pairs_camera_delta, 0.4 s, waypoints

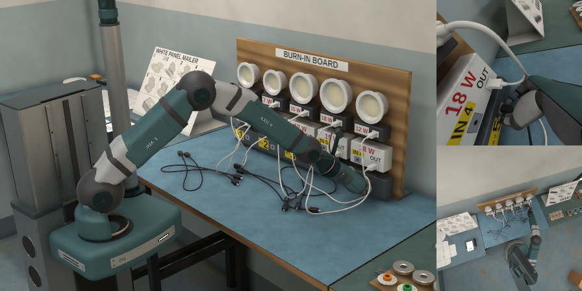R 415 108 1680, 47 15 87, 60 67 -44, 11, tips 15 28 124, 15 66 125, 6 43 70. Base. Camera 802, -5 -92 -38

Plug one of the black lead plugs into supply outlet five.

position x=-23 y=-11 z=-16 rotation rx=+0.1 ry=-0.1 rz=+0.1 grip=+4 thumb thumb_x=+0 thumb_y=-3 thumb_z=+0 index index_x=-1 index_y=+3 index_z=+0 middle middle_x=+0 middle_y=+0 middle_z=+2 | base forward=+0 left=+0 turn_left=+0.0
